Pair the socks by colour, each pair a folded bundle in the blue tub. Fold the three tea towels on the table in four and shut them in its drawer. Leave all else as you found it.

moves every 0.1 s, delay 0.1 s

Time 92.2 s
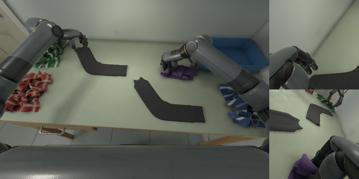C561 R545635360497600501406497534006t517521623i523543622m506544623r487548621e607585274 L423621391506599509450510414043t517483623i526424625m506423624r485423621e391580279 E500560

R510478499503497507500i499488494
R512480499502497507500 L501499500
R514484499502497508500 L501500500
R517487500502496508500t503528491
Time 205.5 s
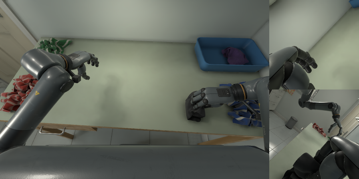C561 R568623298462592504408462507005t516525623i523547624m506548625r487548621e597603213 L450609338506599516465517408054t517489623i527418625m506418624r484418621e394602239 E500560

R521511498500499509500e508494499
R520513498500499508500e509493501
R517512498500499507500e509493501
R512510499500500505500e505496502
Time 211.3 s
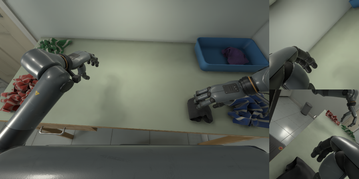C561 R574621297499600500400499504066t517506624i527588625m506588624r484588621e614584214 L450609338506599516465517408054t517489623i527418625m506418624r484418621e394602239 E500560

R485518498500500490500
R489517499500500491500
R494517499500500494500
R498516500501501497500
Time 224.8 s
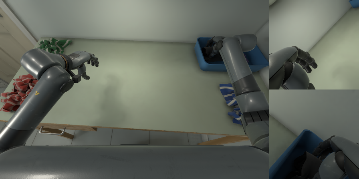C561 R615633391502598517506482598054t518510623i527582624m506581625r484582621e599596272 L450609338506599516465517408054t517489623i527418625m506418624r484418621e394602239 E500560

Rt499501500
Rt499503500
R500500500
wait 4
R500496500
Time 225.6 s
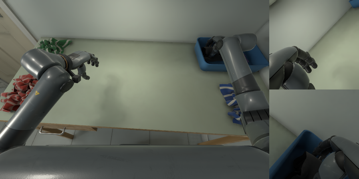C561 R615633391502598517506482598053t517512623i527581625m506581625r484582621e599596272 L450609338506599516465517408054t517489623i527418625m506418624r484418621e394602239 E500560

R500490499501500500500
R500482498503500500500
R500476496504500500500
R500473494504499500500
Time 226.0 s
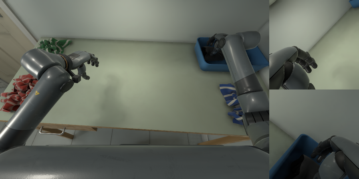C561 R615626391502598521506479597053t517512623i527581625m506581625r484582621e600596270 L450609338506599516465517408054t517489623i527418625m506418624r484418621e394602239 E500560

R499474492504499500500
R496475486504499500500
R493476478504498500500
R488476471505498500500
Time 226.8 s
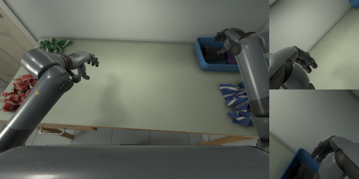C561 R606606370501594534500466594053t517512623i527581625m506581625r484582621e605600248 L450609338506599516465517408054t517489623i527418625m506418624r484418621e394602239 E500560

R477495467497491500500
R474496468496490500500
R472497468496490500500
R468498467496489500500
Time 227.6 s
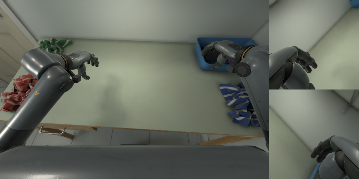C561 R583603345495596526476474593053t517512623i527581625m506581625r484582621e607599230 L450609338506599516465517408054t517489623i527418625m506418624r484418621e394602239 E500560

R497501498
hold
R500500500
R499500500t500503500i500497500m500497500r500497500
R494500500499500500500t500505500i500495500m500495500r500495500
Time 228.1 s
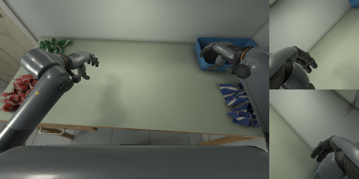C561 R582604344494597525476474594050t517513623i527580625m506580625r484580621e607599230 L450609338506599516465517408054t517489623i527418625m506418624r484418621e394602239 E500560

R485501500t500505500m500495500
R471502501498501499500t500507500i500496500m500498500r500497500
R459503501496502499500t500501500i500499500m500499500
R454504500496502499500t500504500i500496500m500498500
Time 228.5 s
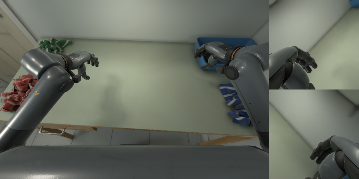C561 R571605345495598522477478595041t517519623i526576625m506576625r485577621e606600235 L450609338506599516465517408054t517489623i527418625m506418624r484418621e394602239 E500560

R454504500496502499500t500499500i500500499m500499500
R454504500496502499500i500501500
R454503501496502499500i500502500m500501500
R453504501496502500500
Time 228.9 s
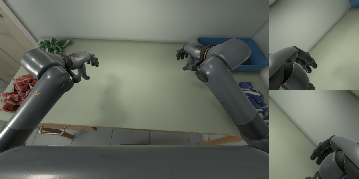C561 R551606345498599516480484597041t517518623i526576625m506575625r485576621e602603248 L450609338506599516465517408054t517489623i527418625m506418624r484418621e394602239 E500560

R453504500496502500500
R454504500496502499500
R456503500497501499500
R466502500498501500500
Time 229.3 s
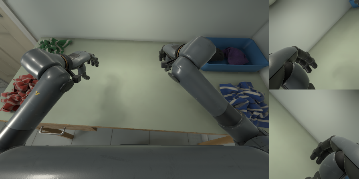C561 R531608345499599510483490598041t517518623i526576625m506576625r485576621e593606262 L450609338506599516465517408054t517489623i527418625m506418624r484418621e394602239 E500560

R479501500498501500500
R491501500
hold
hold
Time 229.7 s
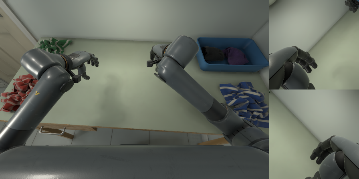C561 R525609345499600509484491598041t517518623i526576625m506576625r485576621e589607266 L450609338506599516465517408054t517489623i527418625m506418624r484418621e394602239 E500560

hold
B500500499
B500500495
B500500486
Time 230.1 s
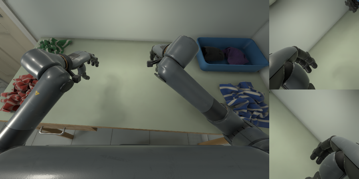C561 R525609345499600509484491598041t517518623i526576625m506576625r485576621e589607266 L450609338506599516465517408054t517489623i527418625m506418624r484418621e394602238 E500560

B500500474
R502500500 B500500464
L502500501 B500500455
B500500447
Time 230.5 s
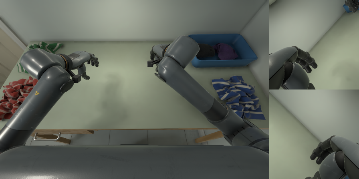C561 R526609345499600509484491598041t517518623i526576625m506576625r485576621e589606267 L450609338506599516465517408054t517489623i527418625m506418624r484418621e394602237 E500560

B500500440
B500500434
B500500429
R501500500 B500500424
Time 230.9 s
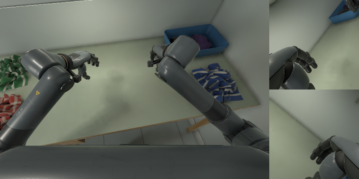C561 R526609345499600509484491598041t517518623i526576625m506576625r485576621e590607265 L450609338506599516465517408054t517489623i527418625m506418624r484418621e394602239 E500560

B500500421
B500500419
B499500419
B499500420
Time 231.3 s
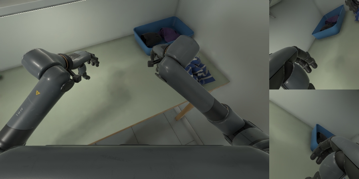C561 R526609345499600509484491598041t517518623i526576625m506576625r485576621e590606265 L450609338506599516465517408054t517489623i527418625m506418624r484418621e394602239 E500560

R500499499 L501499499 B500500423
B500500427
B500500432
L499500500 B500500438
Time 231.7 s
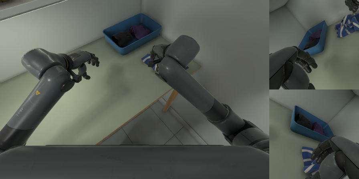C561 R526609345499600509484491598041t517518623i526576625m506576625r485576621e589606265 L451609338506599516465517408054t517489623i527418625m506418624r484418621e394602239 E500560

B500500446
B500500455
R499500500 B500500463
L499500499 B500500472
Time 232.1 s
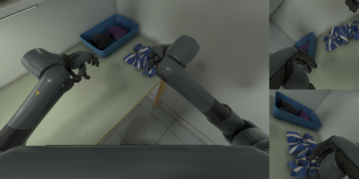C561 R526609345499600509484491598041t517518623i526576625m506576625r485576621e589606265 L450608338506599516465517408054t517489623i527418625m506418624r484418621e394602239 E500560

R499500500 B500500483
R498499500 L498500499 B500500493
hold
R499500500
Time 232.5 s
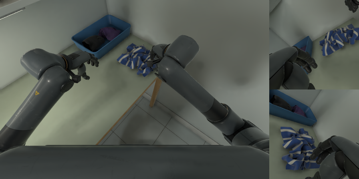C561 R525609345499600509484491598041t517518623i526576625m506576625r485576621e589606266 L450609338506599516465517408054t517489623i527418625m506418624r484418621e394602239 E500560

hold
hold
hold
R499500501500501500500t500504500i500496500m500496500r500495500 L504501504500502500500t500494500i500505500m500505500r500505500
R497501503500502500500t500507500m500498500 L509503510499505501500
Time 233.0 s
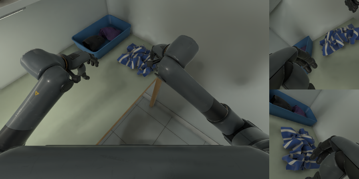C561 R525609345499600509484491598040t517518623i526575625m506575625r485575621e589607266 L451609339506599516464517408053t517488623i527419625m506419624r484419621e394602240 E500560

R496502505499504500500t500501500i500498500m500498500r500498500 L517506519498509501500i500505500m500505500r500505500
R495503507498506500500t500504500i500497500m500498500r500499500 L523508526498513501500t500496500i500502500m500501500
R494505508499507500500t501512498i499492499m500495499 L525509529498515502500t500489499i500506500m500503500
R493505508499507500500t500503500i500498500m500499500 L525509529498515502500t499500500i500501500m500501500
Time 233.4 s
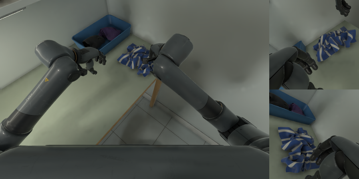C561 R523610348500600507492493599029t517525623i526570624m506572624r485572621e585607269 L460612348506599512448513415040t517481623i526424625m506424624r485424621e395600255 E500560

R494506507499507500500t500497500i500502500 L523509528498515501500t500502500
R494507507499507500500 L522509527498515501500
R495508507499507500500 L521509526498515501500
R496508507499507500500 L520510526498515501500
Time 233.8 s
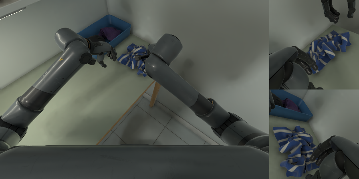C561 R520613351500600505503495600032t517523623i526572625m506572625r485572621e581608272 L469616360505600506430508429041t517482623i526424625m506425624r485424621e400597271 E500560

R496508507499507500500 L519510525498515501500
R495509507499507500500 L518510524498515501500
R496510506499507500500 L516510524499513501500
R497512506498507501500 L514511524500512502500
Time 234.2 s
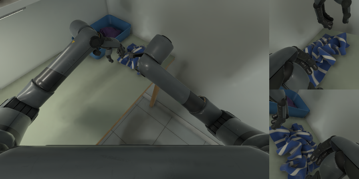C561 R519617354501600503514497599033t517522623i526572625m506572625r485572621e576608274 L477621371504600502416504445041t517482623i526424625m506425624r485424621e408593285 E500560

R497513506499507501500 L512511523500511502500
R497514506499507500500 L509510523499511502500
R497516506499506500500 L507511523499511501500
R498516506499506500500 L506511523500511501500
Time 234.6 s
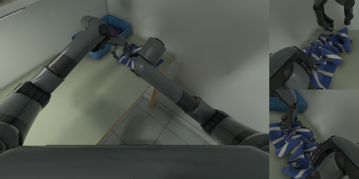C561 R517625357500600501525499597033t517522623i526572625m506572625r485572621e573609275 L482627382501600500407501462041t517482623i526424625m506425624r485424621e418588296 E500560

R499512504499505501500 L504508517500508501500
R499507502 L502504509500504501500
R500503500500501500500 L501501503501502500500
hold
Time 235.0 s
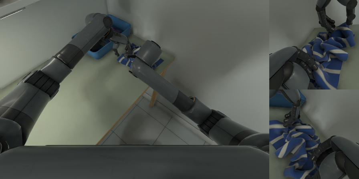C561 R517627358500600500528500596033t517522623i526572625m506572625r485572621e571610275 L483629386500600500405500469041t517482623i526424625m506425624r485424621e423585300 E500560

hold
hold
R500502500500501500500 L500502500
R500505499500502500500 L500504500500499501500
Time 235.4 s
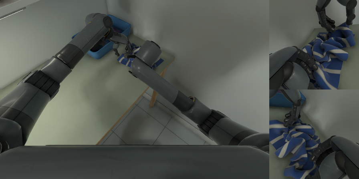C561 R517628358500600500529500596033t517522623i526572625m506572625r485572621e571610275 L483629386501600500405501469041t517482623i526424625m506425624r485424621e423585300 E500560

R500510499500504500500 L500508499
R501513499500506500500 L500511498500498500500
R501514499500506500500 L500512498
R500514499500506500500e498501498 L500511498500498500500
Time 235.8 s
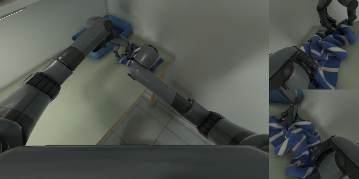C561 R517634357500600500537500593033t517522623i526572625m506572625r485572621e569611273 L483634386500600500406500466041t517482623i526424625m506425624r485424621e423587299 E500560

R500515500500506500500e498501499 L501512498500498500500
R501514500500506500500 L501512498500498500500
R501511499500505500500 L500509499
R501507499500503500500 L500506499
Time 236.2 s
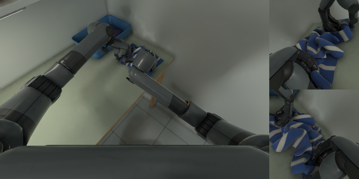C561 R517638357500600500544500590033t517522623i526572624m506572624r485572621e568611273 L483637385500600500407500464041t517482623i526425624m506424624r485424621e424588298 E500560

R500504500
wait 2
Rm500500501 Lm500499500
Li500498500r500500501
Rt500503500i500497500m500497500r500496500 Lt500497500i500503500m500504500r500503500
Rt500504500i500496500m500496500r500495500 Lt500496500i500504500r500505500
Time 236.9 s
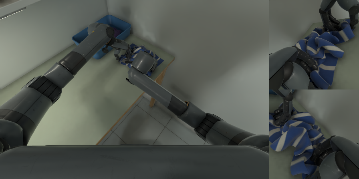C560 R517639358500600501545499589033t517522623i526572624m506571624r485572621e568612273 L483637385501600501407501464041t517482623i526425624m506424624r485424621e424589298 E500560

Ri500496500m500496500r500495500 L500503500m500505500
Rt500503500i500495500m500496500r500495500 L499503499t500496500i500504500m500505500r500505500
Rt500503500i500495500m500496500r500495500 L498502499i500504500m500505500r500505500
Rt500503500i500495500m500496500r500495500 Lt500497500i500504500m500505500r500505500
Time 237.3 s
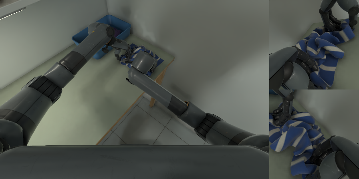C561 R517639358500600501545499589025t517526623i525568625m506568624r486565621e568612273 L483637385501600501407501464033t517478623i526428624m506430625r485429621e423589298 E500560

Rt500503500i499494500m500496500r500495500 Lt500497500i500504500m500505500r500505500
Rt500504500i499495500m500496500r500495500 Lt500497500i500504500m500505500r500505500
Rt500504500i499494499m500496500r500495500 Lt500496500i500505500m500506500r500505500
Rt500504500i499493499m500496500r500495500 Lt500496500i500505500m500506499r500505500
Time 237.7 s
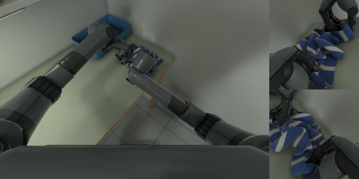C561 R517639358500600501545499589017t517529624i525562625m506564624r486558621e568612273 L483637385501600501407501464025t517475623i525431625m506434625r486436621e423589298 E500560

Rt500505500m500496500r500495500 Lt500496500i499505500m500507499r500505500
Rt500505500i500496500m500495500r500495500 Lt500496500i499506500m500507499r500505500
Rt500506500i500496500m500499500r500495500 Lt500496500i499507499m500505500r500505500
Rt500506500i500496500r500494500 Lt500496500i500502499m500505500r500505500
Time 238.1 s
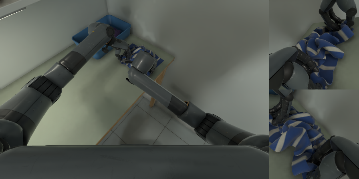C561 R517638358500600501545499589009t517533624i524555625m506562625r487552621e568612273 L483637385501600500407501464017t517471624i525435625m506441625r486442621e423588298 E500560

Rt500506500i500495500m500501500 Lt500495500m500506500r500505500
Rt500507499i500495500 Lt500494500m500504500r500505500
Rt500508499i499494499 Lt500493500m500501499r500505500
Rt501510497i500494498m500497499r500502500 Lt500492499r501506500
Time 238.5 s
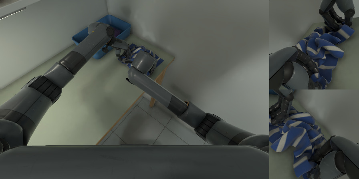C560 R517638358500600500545500589006t517536624i524553626m506564625r487549621e568612273 L483637385500600501407501464015t517470624i525435625m506442626r487447621e423588298 E500560

Rt502521493i499488495m500493498 Lt501489497i500505499m500506498r500499500
Rt504530486i499483492m500490496 Lt502479492i499511497m500511496
Rt504530486i499482492m500491497 Lt503470487i499516495m500514495
L500503500
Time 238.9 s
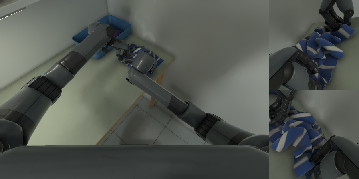C560 R517639357500600500545500589000t515540623i524552625m506557623r487551621e568612273 L483637385500600500407500464009t518465623i525437624m506441626r487447621e424588298 E500560

L500503500
Rr500499499 Li499511496
hold
R502501500 L500502500m500511495
R502499499500499500500 L500500499500499499500i499512495r500501500
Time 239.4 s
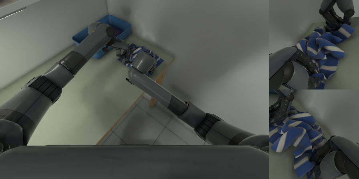C560 R517639357500600500545500589000t515541623i524552625m506556623r487550621e568612272 L483637385500600500407500464000t518459622i525440624m506444625r487447621e424588298 E500560

R502494498501497499500 L499495496500498499500
R502486495502493499500 L498487492501496498500
R503480492502491499500 L497480489501495497500i499512496
R503478492502491499500 L495478488501494496500
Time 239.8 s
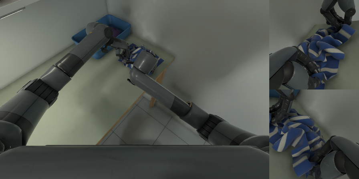C561 R518633355501600502537497593000t514541623i524552625m506556623r487550621e571611271 L482632382503600502409504459000t518459622i525441623m506444625r487448621e419590294 E500560

R504478493502491499500 L495478488502494496500
R505478494503490500500 L495479487502495496500t502478490
R506477494504489500500 L495477486502495496500m500512495
R507476494506488500500e521494495 L494477485503494495500
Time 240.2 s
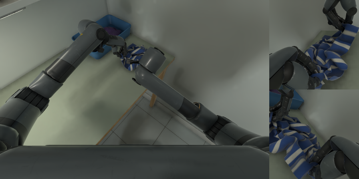C561 R520624352501600507522493597000t514541623i524552625m506556623r487550621e577610269 L480622376509599505413510452000t518459622i525441624m506444625r487448621e411593288 E500560

R507475494507487501500e524493493 L494476484504493495500
R507476494507487501500 L493477483504493495500
R508476494507487501500 L493476482504494495500
R509475495508487501500 L492476481504494494500i499512495
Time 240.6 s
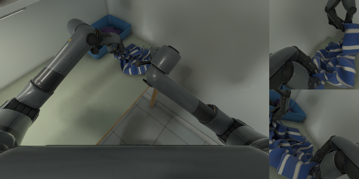C561 R523613351498598518503482598000t514541623i524552625m506556623r487550621e587608266 L477612369516598513420520444000t518459622i525441624m506445626r487448621e405596279 E500560

R509474495508487501500 L491476480504494494500
R509473495508486501500 L490475480504494495500
R509473495507486500500 L490474479503493495500
R510474496507487500500 L490474478503493494500
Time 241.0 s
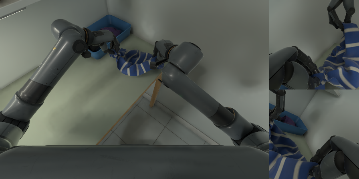C561 R527601349492596528483471594000t514541623i524551625m506556623r487550621e596604261 L473600361522595521428531438000t518459622i525441623m506444626r487448621e399598269 E500560

R511473497508487501500 L489474477504494494500
R512472497508487501500 L489474476504494495500
R511474497507488501500 L490476477504494495500
R508481498505491501500 L492482484503496497500
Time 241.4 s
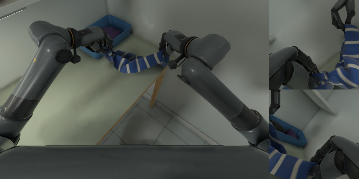C561 R532589348485592537466460585000t514541623i524551625m506556623r487550621e605599256 L469589351528591530437541434000t518459622i525441623m506444626r487448621e395599258 E500560

R505489500503495501500 L495490491501498498500
R502496501 L497496497500499499500
hold
R500500500500500500500 L500500500
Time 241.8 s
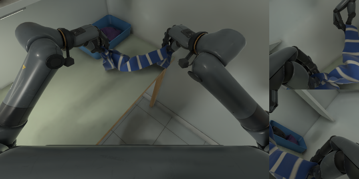C561 R533586348482591539463458582000t514541623i524551625m506556623r487550621e606597254 L468586348529590531439543433000t518459622i525441623m506444626r487448621e395600255 E500560

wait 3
R501500500
R501500500
hold
hold
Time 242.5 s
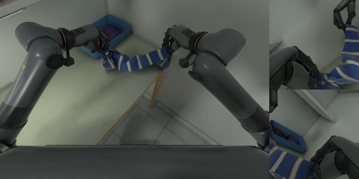C561 R533586348482591539462458582000t514541623i524551625m506556623r487550621e607597254 L468586348529591531439542433000t518459622i525441623m506444626r487448621e395600255 E500560

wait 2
R500500500
hold
E496499
E480493
E453484
E421473
E391462
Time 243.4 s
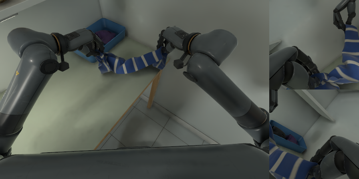C558 R520587350478591536453458578000t514541623i524551625m506556623r487550621e603598266 L455587343525591534447542427000t518459622i525441623m506444626r487448621e393600243 E493558

E367454
E351448
E344446
E346447
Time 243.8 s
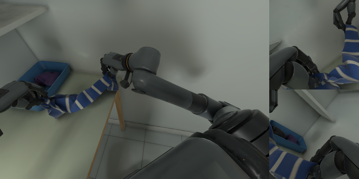C545 R443592335460591515415458532000t514541623i524551625m506556623r487550621e561602319 L396591289499591542503542409000t518459622i525441623m506444626r487448621e409605172 E456545

E358451
E378458
E405467
E439479
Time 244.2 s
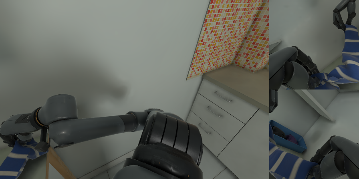C535 R398595291458591494410458486000t514541623i524551625m506556623r487550621e508606336 L380595228478591536548542423000t518459622i525441623m506444626r487448621e449609133 E426535

hold
hold
hold
hold
